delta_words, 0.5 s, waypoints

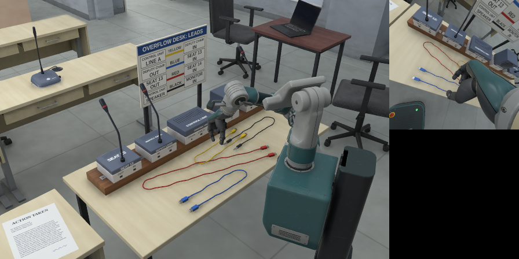R 88 852 1234, 6 96 -27, -56 26 79, 20, tips 15 22 124, 16 71 125, 6 43 74, -10 40 66, -22 39 59. Base. Camera 1128, 0 55 84, 100 0 0

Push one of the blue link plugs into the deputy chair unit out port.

R left 3 down 51 near 10 tipnear 9 cw 20 tipright 2 close 19t500507499i500492499m500501500r500500500l501500501
